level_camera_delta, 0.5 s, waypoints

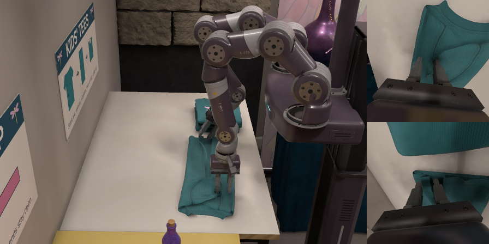R 104 930 1556, -52 86 0, 86 52 -1, 30. L 151 935 1214, 0 100 -1, -100 0 1, 30. Base. Camera 967, 1 49 87, 100 -2 0

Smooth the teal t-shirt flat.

R515477499500500475504 L512476499501500500504 B500500500
